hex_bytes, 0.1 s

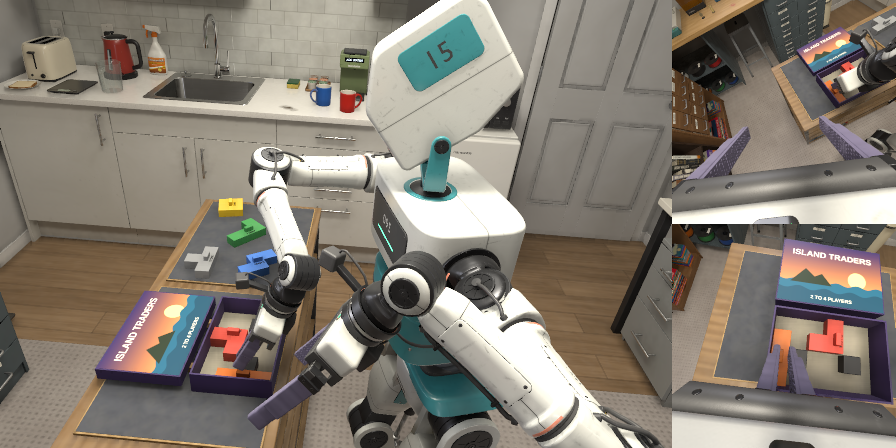R -153 770 733, -44 90 3, 8 0 100, 15. L -44 553 484, -58 81 12, 37 13 92, 128. Base. Camera 854, 3 51 86, 100 -5 0

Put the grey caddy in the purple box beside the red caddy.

88C8C77D47A38088BCE1D800800800800800800000800800800
